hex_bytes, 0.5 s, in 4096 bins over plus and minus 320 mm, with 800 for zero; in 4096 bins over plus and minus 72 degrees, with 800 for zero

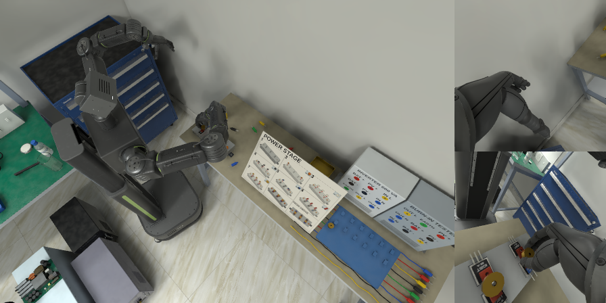R -207 1140 763, 1 100 -1, -95 1 33, 17, tips 13 25 105, 18 53 105, 4 55 104, -11 49 102, -23 51 92. L -390 898 1077, 0 100 0, -84 0 -55, 81, tips 13 10 103, 18 -89 104, 3 -90 105, -11 -90 102, -24 -88 86. Base. Camera 1211, -6 88 47, 100 7 0

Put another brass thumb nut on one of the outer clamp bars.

7FD80E7FE7FC802CE5FA38008008008008008008008008008008008008008008008058027FE800800800000800800800800800800800800800800800800800800800800800800
